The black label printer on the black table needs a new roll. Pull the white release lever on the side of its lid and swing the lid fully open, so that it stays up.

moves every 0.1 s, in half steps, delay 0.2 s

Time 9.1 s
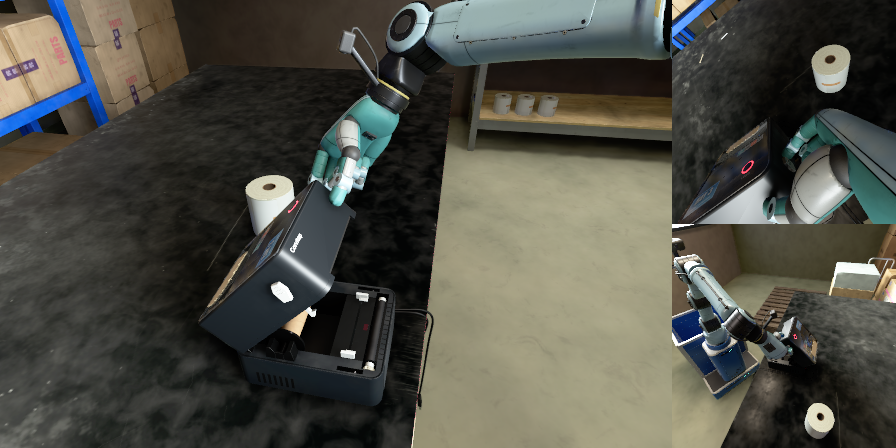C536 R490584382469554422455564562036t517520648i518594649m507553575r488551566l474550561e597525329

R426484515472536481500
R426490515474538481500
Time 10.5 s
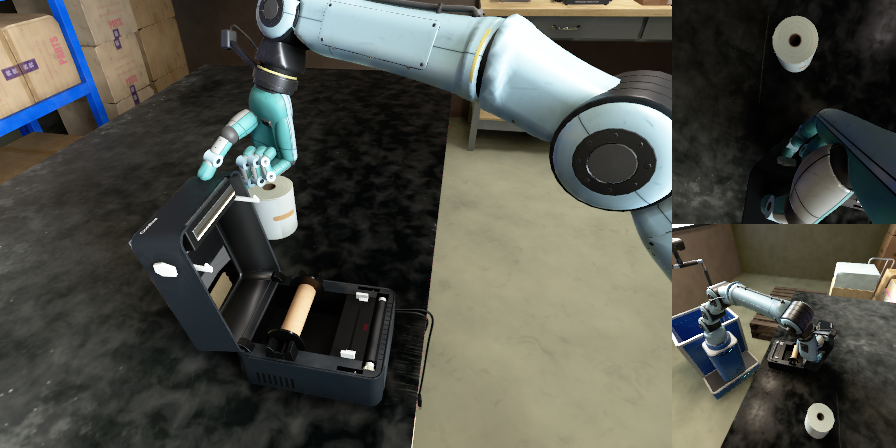C536 R452583391439550439525586545035t520521648i519594649m507553575r488551566l474550561e566549343

hold
hold
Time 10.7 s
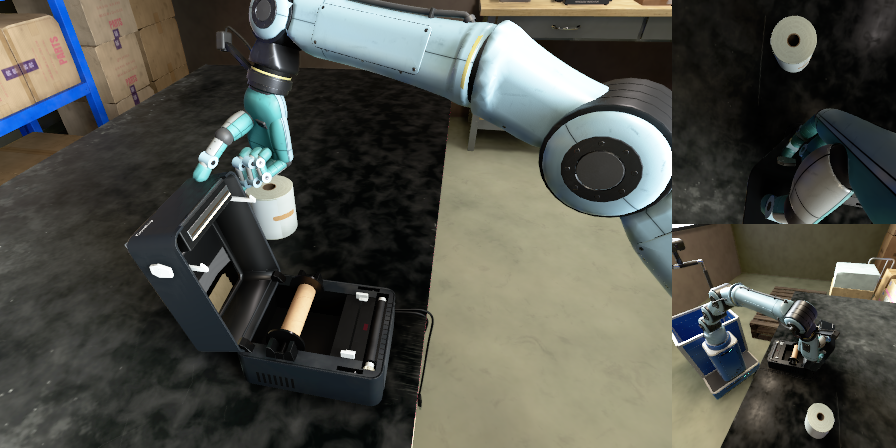C536 R451583391438550439526586545035t520521648i519594649m507553575r488551566l474550561e565549343

R500500497t500521496i501478496
R501498498t500507499i500492499
R502496501t500499500i500501500
R506494505
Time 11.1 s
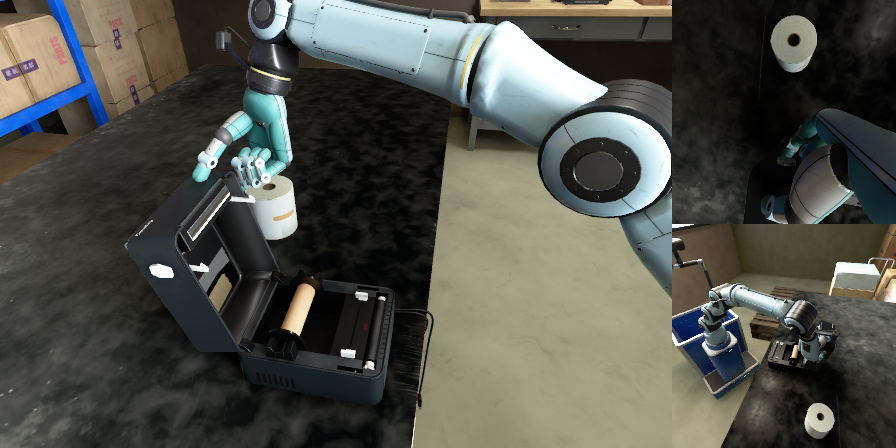C536 R451583391438550439526586544036t520521648i518595649m507553575r488551566l474550561e565549343

R514488511t500499500i501499500
R523480520t500499500i501498500
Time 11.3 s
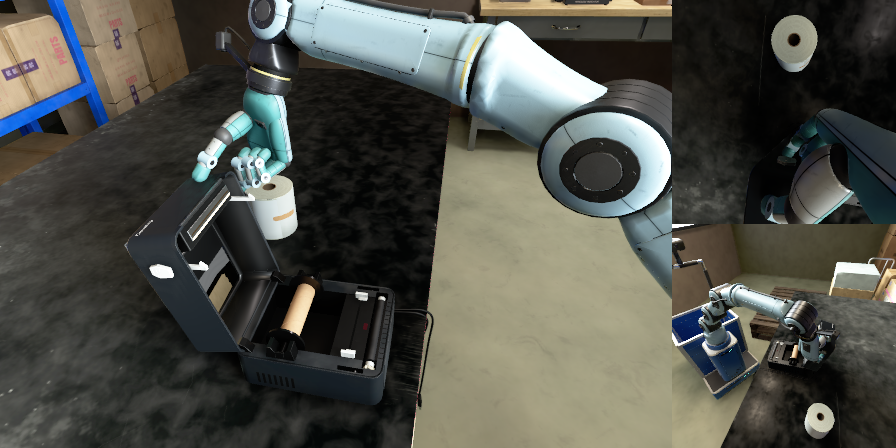C536 R452583391438550439526586544039t520519648i518599649m507553575r488551566l474550561e565549343

R537470528t500497500i501500500
R550462537498500499500t499492500i500506500m500499504r500498503l500498502
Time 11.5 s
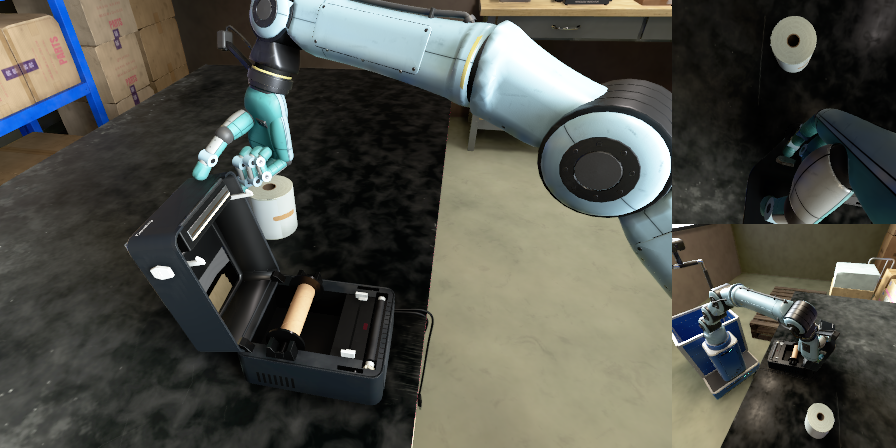C536 R453582393438550439526586544038t520519648i518597649m507553575r488551566l474550561e566549344

R562452544t498489500i499509500m500498508r500499504l501497504
R571444545t498488500i499511500m500498509r500498508l501498506
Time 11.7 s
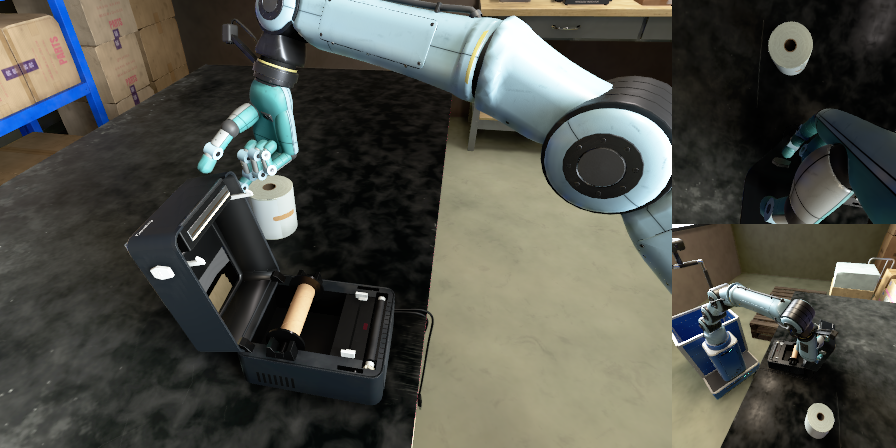C536 R455580394438550439526586544040t520517648i519598649m507553575r488551566l474550561e568549345

R573444542t499489500i500511500m500500507
R573444539t500490500i500509500m500501506l500500503
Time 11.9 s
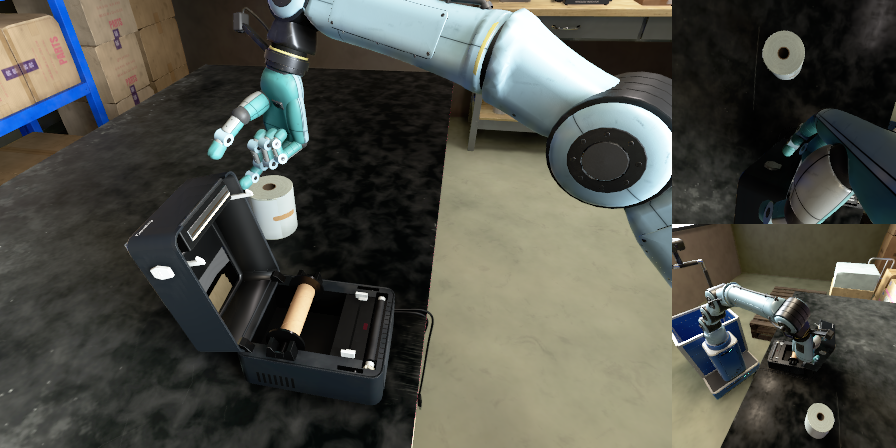C536 R461576398438550439526586544050t519510648i518604649m507552580r488550570l474547564e570548347

R563452532t500494500i500505500r500500502l500500502
R552460524i500501500r500500502l500500502
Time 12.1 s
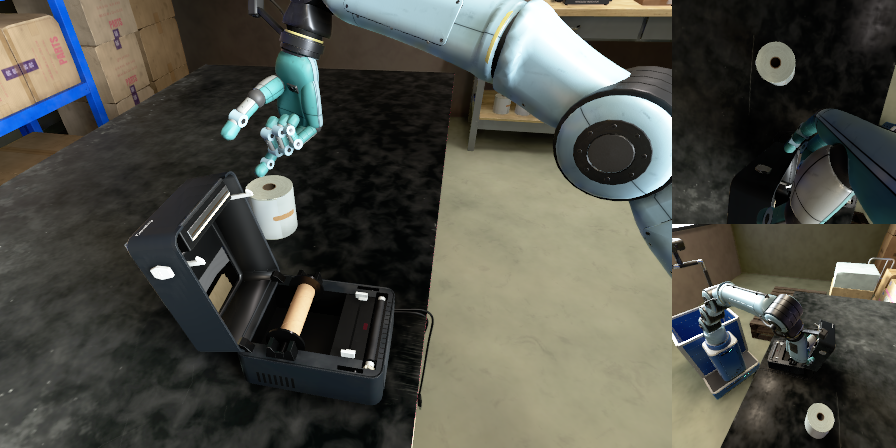C536 R468570403438550439526586544062t518502648i518613649m507552586r488549575l474547567e573547348

R532474514i500498500m500500501r500500502l500500502
R518488506r500500502l500500502
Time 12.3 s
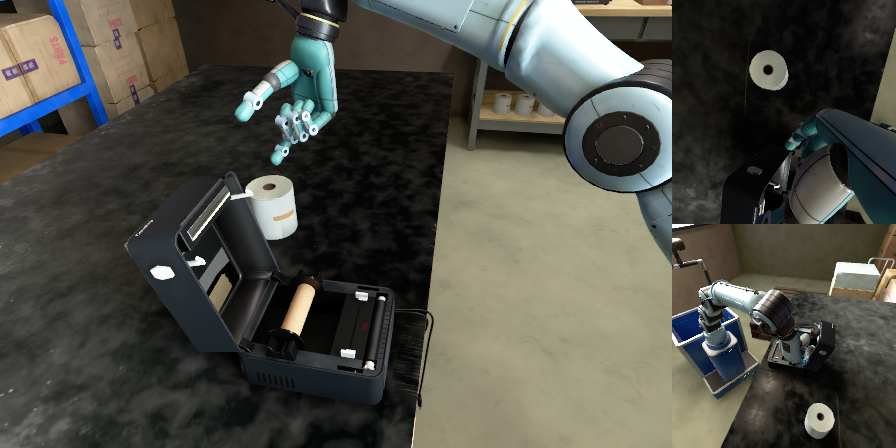C536 R473566405438550439526586544066t518499648i518614649m507552588r488549576l474547568e575546349

R506496502l501500502
Rr500499502
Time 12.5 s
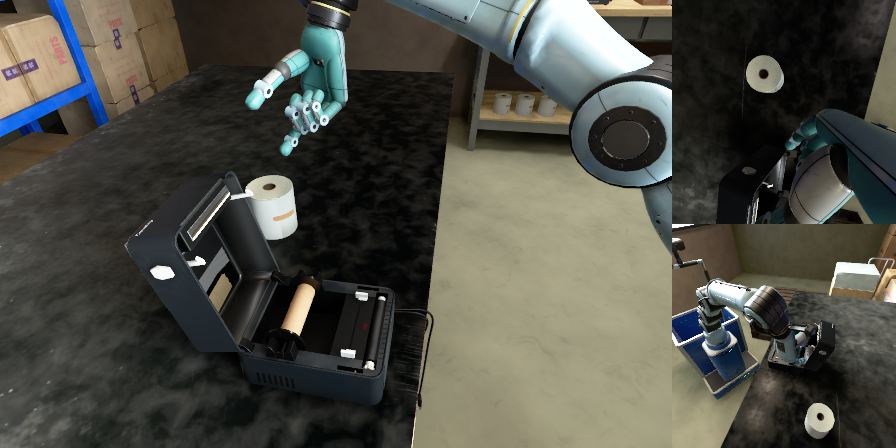C536 R475565406438550439526586544066t518499648i518613649m507552588r488549577l474547569e576546350

hold
hold
